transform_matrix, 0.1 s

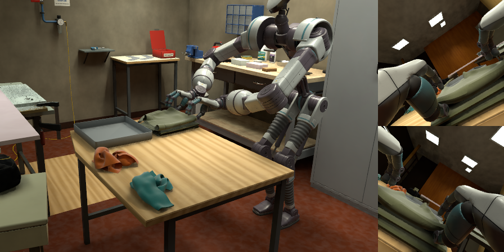R 663 -333 790, 76 11 -64, 64 9 77, 43, tips 21 25 153, 30 88 155, 6 88 154. L 645 -141 790, 77 1 -64, -64 -2 -77, 41, tips 21 -27 152, 30 -88 155, 6 -88 155. Base. Camera 1772 1498 1372, -53 -79 -31, -83 55 3
right matrix: -0.136 0.635 0.760 0.663 0.991 0.086 0.106 -0.333 0.002 0.768 -0.641 0.790; gripper: 0.043; thumb: 0.021 0.025 0.153; index: 0.030 0.088 0.155; middle: 0.006 0.088 0.154
left matrix: 0.020 -0.642 0.766 0.645 -1.000 -0.016 0.012 -0.141 0.005 -0.766 -0.642 0.790; gripper: 0.041; thumb: 0.021 -0.027 0.152; index: 0.030 -0.088 0.155; middle: 0.006 -0.088 0.155
base: 0.000 0.000 0.000

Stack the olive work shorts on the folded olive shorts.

right matrix: -0.137 0.636 0.759 0.657 0.991 0.087 0.105 -0.333 0.001 0.766 -0.642 0.792; gripper: 0.046; thumb: 0.021 0.022 0.153; index: 0.030 0.088 0.154
left matrix: 0.020 -0.644 0.765 0.639 -1.000 -0.015 0.013 -0.141 0.003 -0.765 -0.644 0.790; gripper: 0.050; thumb: 0.021 -0.018 0.153; index: 0.030 -0.088 0.154; middle: 0.006 -0.089 0.154
